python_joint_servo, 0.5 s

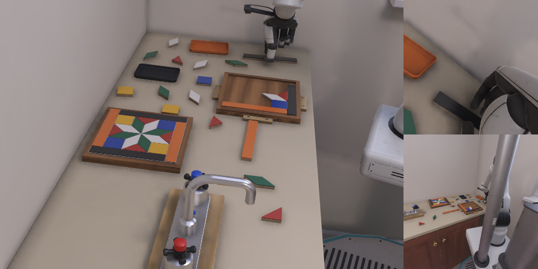R joints 13 15 118 -65 46 86, 566 -224 7, -1 0 -100, 32 -95 0, 14, tips 24 41 155, 24 92 156, 9 62 106, -14 57 94, -30 56 85. Torso joints 494. Base. Camera 167 1438 768, 29 -79 -54, -92 -39 7
arm.servo_j([0.233, 0.255, 2.058, -1.141, 0.798, 1.504])
arm.gripper.move(0.014)
arm.move_thumb(0.024, 0.041, 0.155)
arm.move_index(0.024, 0.092, 0.156)
arm.move_middle(0.009, 0.062, 0.106)
arm.move_ring(-0.014, 0.057, 0.094)
arm.move_little(-0.030, 0.056, 0.085)
torso.move(0.494)
base.move(0.000, 0.000, 0.000)

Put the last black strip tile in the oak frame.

arm.servo_j([0.233, 0.252, 2.069, -1.154, 0.780, 1.524])
arm.gripper.move(0.004)
arm.move_thumb(0.025, 0.047, 0.155)
arm.move_index(0.025, 0.082, 0.156)
arm.move_ring(-0.014, 0.058, 0.094)
